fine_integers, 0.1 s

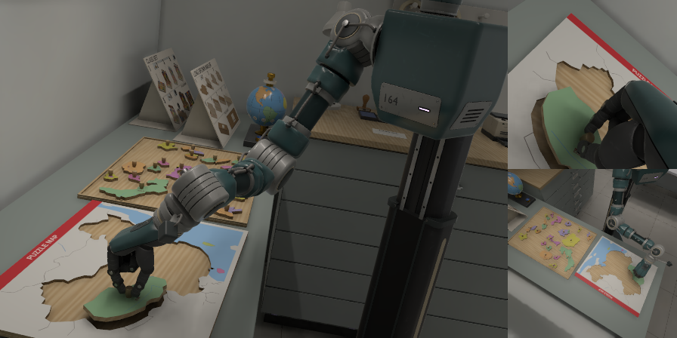R 594 -125 50, -1 1 -100, 66 -75 -1, 1, tips 16 36 125, 16 59 125, 6 44 65, -10 42 57, -22 41 52. Base. Camera 959 545 564, -64 -70 -33, -76 63 14
59378,-12522,4965,-29304,-11051,175,85,1622,3555,12471,1601,5855,12522,634,4424,6489,-1033,4237,5722,-2172,4134,5208,0,0,0

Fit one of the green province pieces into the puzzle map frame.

59396,-12523,4843,-29227,-11239,181,0,1727,4295,12259,1706,5166,12354,625,4420,6471,-1052,4263,5714,-2134,4134,5197,9,20,0
